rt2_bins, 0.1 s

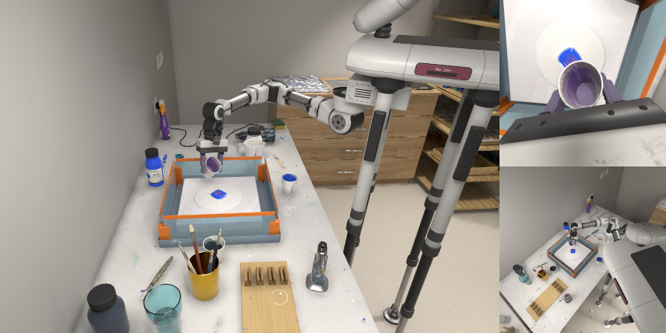R 662 317 160, -5 24 -97, 57 81 17, 56. Base. Camera 40 1225 797, 39 -78 -50, -89 -45 1

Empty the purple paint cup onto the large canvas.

0 127 129 132 134 141 128 129 128 128 128
